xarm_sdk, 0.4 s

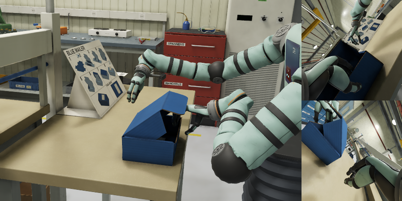R 618 -170 895, 17 32 -93, 9 94 34, 7, tips 13 29 105, 18 49 106, 3 49 105. L 409 -19 866, 49 -1 -87, -85 21 -48, 34, tips 12 -16 105, 17 -63 106, 4 -63 105. Base. Camera 317 976 1255, 19 -94 -29, -98 -21 4
right.set_servo_cartesian([617.8, -170.4, 894.9, 159.9, 7.6, 171.9])
right.set_gripper_position(76)
right.move_thumb(12.6, 29.2, 104.8)
right.move_index(18.2, 49.3, 105.7)
right.move_middle(3.3, 48.8, 105.3)
left.set_servo_cartesian([408.7, -19.4, 866.1, -151.4, 5.4, -100.9])
left.set_gripper_position(363)
left.move_thumb(12.3, -15.9, 104.6)
left.move_index(17.5, -62.8, 105.6)
left.move_middle(3.5, -63.1, 105.3)
base.move(0.0, 0.0, 0.0)

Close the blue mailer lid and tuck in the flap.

right.set_servo_cartesian([617.5, -170.2, 895.2, 159.9, 7.6, 171.9])
right.move_thumb(12.7, 29.2, 104.8)
right.move_middle(3.3, 48.4, 105.1)
left.set_servo_cartesian([376.7, -22.2, 894.2, -141.7, 5.1, -112.6])
left.set_gripper_position(438)
left.move_thumb(12.2, -11.2, 104.6)
left.move_index(17.5, -67.1, 105.6)
left.move_middle(3.5, -66.8, 105.4)
base.move(0.0, -0.1, 0.0)
